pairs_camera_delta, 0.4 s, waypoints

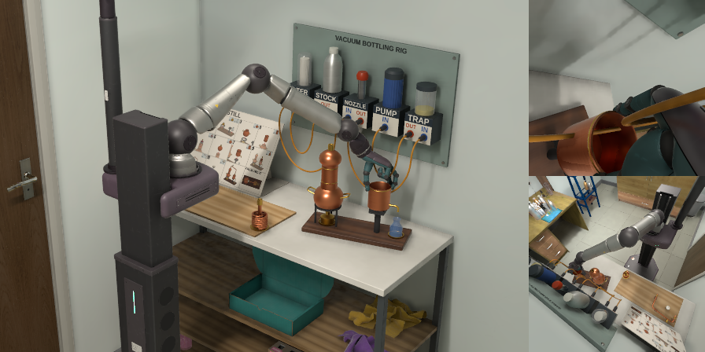R 392 35 2831, 5 97 23, 97 -9 21, 72, tips 16 7 125, 23 96 127, 6 92 126, -10 43 56, -22 42 50. Base. Camera 1354, 1 -92 -40

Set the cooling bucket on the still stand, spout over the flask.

position x=+0 y=+5 z=+1 rotation rx=+0.1 ry=+0.0 rz=+0.0 grip=-15 thumb thumb_x=+0 thumb_y=+8 thumb_z=+0 index index_x=+0 index_y=-1 index_z=+1 middle middle_x=+0 middle_y=-4 middle_z=+0 ring ring_x=+0 ring_y=-1 ring_z=+0 little little_x=+0 little_y=+0 little_z=+0 | base forward=+0 left=+0 turn_left=+0.0
